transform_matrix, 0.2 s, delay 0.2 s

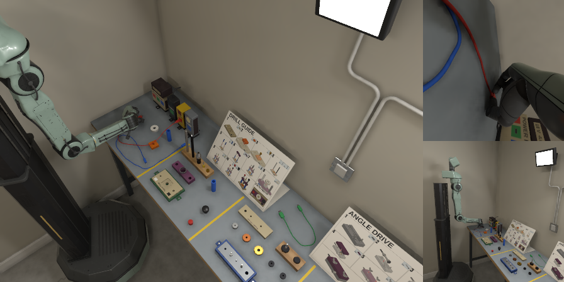R 398 393 5, 53 45 -72, -61 79 5, 4, tips 22 39 129, 24 70 131, 8 53 78, -13 49 71. Base. Camera 510 -985 1379, 15 62 -77, 97 -23 0
matrix: -0.594 -0.606 0.529 0.398 -0.407 0.794 0.452 0.393 -0.694 0.053 -0.718 0.005; gripper: 0.004; thumb: 0.022 0.039 0.129; index: 0.024 0.070 0.131; middle: 0.008 0.053 0.078; ring: -0.013 0.049 0.071
base: 0.000 0.000 0.000

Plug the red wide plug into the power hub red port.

matrix: -0.621 -0.588 0.519 0.406 -0.397 0.806 0.438 0.404 -0.676 0.066 -0.734 0.027; gripper: 0.000; thumb: 0.023 0.050 0.123; index: 0.027 0.058 0.125; middle: 0.008 0.054 0.075; ring: -0.013 0.050 0.068
